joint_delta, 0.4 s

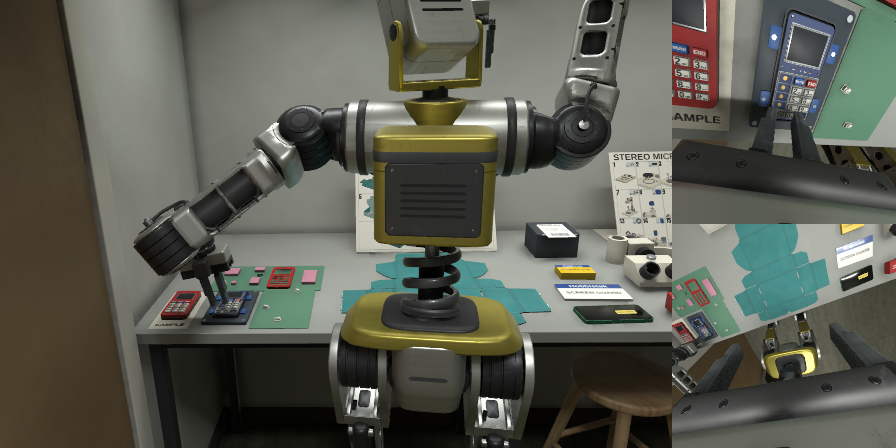R joints 152 16 -111 83 -32 100 -119, 338 -47 554, 0 0 -100, 0 -100 0, 110. L joints -47 43 40 107 68 -84 -8, 193 481 46, 7 -20 -98, 12 -97 21, 20. Torso joints 471. Base. Camera -869 4 589, 94 17 -31, 17 -98 -3

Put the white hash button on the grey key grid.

L480473414699359474701500
